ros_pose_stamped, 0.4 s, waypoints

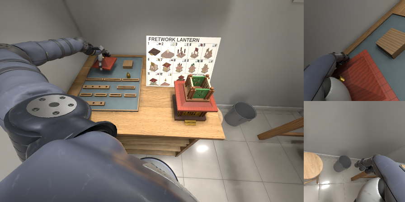R 529 -289 355, 0 0 -100, 100 0 0, 96, tips 15 -12 123, 21 106 124, 4 106 125, -13 107 122, -28 104 102. L 470 698 75, 3 -3 -100, -91 -41 -2, 96, tips 15 22 117, 21 -117 117, 4 -116 119, -12 -117 116, -28 -109 99. Base. Head 35 56. Camera 108 42 591, 46 32 -83, 58 -82 0
right_pose: {position: {x: 0.5294, y: -0.2888, z: 0.3552}, orientation: {x: -0.707, y: -0.707, z: 0.000, w: 0.000}}
right_gripper: {position: 0.0960}
right_thumb: {thumb_x: 0.0149, thumb_y: -0.0121, thumb_z: 0.1231}
right_index: {index_x: 0.0211, index_y: 0.1057, index_z: 0.1242}
right_middle: {middle_x: 0.0040, middle_y: 0.1063, middle_z: 0.1253}
right_ring: {ring_x: -0.0125, ring_y: 0.1067, ring_z: 0.1216}
right_little: {little_x: -0.0281, little_y: 0.1044, little_z: 0.1022}
left_pose: {position: {x: 0.4698, y: 0.6983, z: 0.0754}, orientation: {x: 0.838, y: -0.545, z: 0.022, w: 0.003}}
left_gripper: {position: 0.0960}
left_thumb: {thumb_x: 0.0151, thumb_y: 0.0221, thumb_z: 0.1174}
left_index: {index_x: 0.0211, index_y: -0.1171, index_z: 0.1175}
left_middle: {middle_x: 0.0041, middle_y: -0.1163, middle_z: 0.1189}
left_ring: {ring_x: -0.0122, ring_y: -0.1167, ring_z: 0.1158}
left_little: {little_x: -0.0278, little_y: -0.1092, little_z: 0.0990}
base: {forward: 0.0000, left: 0.0000, turn_left: 0.000}
head: {pan: 0.613, tilt: 0.978}

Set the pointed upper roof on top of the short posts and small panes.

right_pose: {position: {x: 0.5295, y: -0.2893, z: 0.3550}, orientation: {x: -0.707, y: -0.707, z: 0.000, w: 0.000}}
right_thumb: {thumb_x: 0.0149, thumb_y: -0.0120, thumb_z: 0.1231}
left_pose: {position: {x: 0.4592, y: 0.5980, z: 0.1104}, orientation: {x: 0.764, y: -0.644, z: 0.022, w: 0.007}}
left_thumb: {thumb_x: 0.0137, thumb_y: -0.0035, thumb_z: 0.1244}
left_index: {index_x: 0.0202, index_y: -0.0952, index_z: 0.1242}
left_middle: {middle_x: 0.0043, middle_y: -0.1056, middle_z: 0.1209}
left_ring: {ring_x: -0.0119, ring_y: -0.1112, ring_z: 0.1178}
head: {pan: 0.610, tilt: 0.977}
